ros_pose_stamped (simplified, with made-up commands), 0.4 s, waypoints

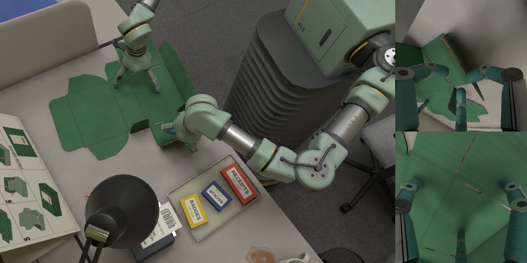R 598 -169 765, 0 0 -100, -100 -5 0, 142, tips 0 -81 146, 69 40 147, -69 40 147. L 544 101 810, 1 -26 -97, -5 97 -26, 37, tips 0 20 127, 26 -15 133, -26 -15 132. Base. Camera 762 448 1660, -28 -36 -89, -91 39 13
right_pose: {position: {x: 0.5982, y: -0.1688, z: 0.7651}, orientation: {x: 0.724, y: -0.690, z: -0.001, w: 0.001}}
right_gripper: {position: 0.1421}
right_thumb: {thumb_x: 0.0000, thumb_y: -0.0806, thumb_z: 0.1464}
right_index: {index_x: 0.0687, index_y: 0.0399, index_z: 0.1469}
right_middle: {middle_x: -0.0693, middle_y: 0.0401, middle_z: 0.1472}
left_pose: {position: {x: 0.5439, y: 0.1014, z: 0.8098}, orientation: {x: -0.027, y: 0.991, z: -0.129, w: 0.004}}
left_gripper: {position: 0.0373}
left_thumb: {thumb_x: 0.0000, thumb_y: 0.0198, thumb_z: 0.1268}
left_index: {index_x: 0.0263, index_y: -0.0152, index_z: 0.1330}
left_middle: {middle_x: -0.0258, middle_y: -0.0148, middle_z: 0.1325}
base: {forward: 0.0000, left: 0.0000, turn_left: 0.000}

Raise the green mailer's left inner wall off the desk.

right_pose: {position: {x: 0.5957, y: -0.1705, z: 0.7449}, orientation: {x: 0.724, y: -0.690, z: 0.002, w: -0.002}}
right_gripper: {position: 0.1292}
right_thumb: {thumb_x: 0.0000, thumb_y: -0.0771, thumb_z: 0.1476}
right_index: {index_x: 0.0647, index_y: 0.0359, index_z: 0.1479}
right_middle: {middle_x: -0.0663, middle_y: 0.0351, middle_z: 0.1482}
left_pose: {position: {x: 0.5451, y: 0.0983, z: 0.8072}, orientation: {x: -0.026, y: 0.991, z: -0.130, w: 0.002}}
left_gripper: {position: 0.0443}
left_thumb: {thumb_x: 0.0000, thumb_y: 0.0308, thumb_z: 0.1344}
left_index: {index_x: 0.0265, index_y: -0.0147, index_z: 0.1330}
left_middle: {middle_x: -0.0266, middle_y: -0.0147, middle_z: 0.1324}
base: {forward: -0.0001, left: -0.0001, turn_left: 0.001}
